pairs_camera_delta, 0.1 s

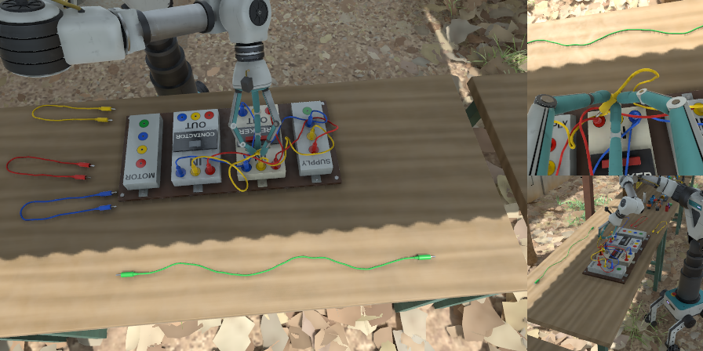R -14 -60 833, 7 89 46, -82 -21 53, 8, tips 0 -14 199, 8 5 198, -6 5 198. Base. Camera 876, -2 -44 -90

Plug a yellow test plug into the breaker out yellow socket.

position x=-3 y=-63 z=+26 rotation rx=-14.4 ry=-17.1 rz=-7.5 grip=-8 thumb thumb_x=+0 thumb_y=+14 thumb_z=-5 index index_x=-5 index_y=-10 index_z=-4 middle middle_x=+0 middle_y=-8 middle_z=-2 | base forward=+0 left=+0 turn_left=+0.0
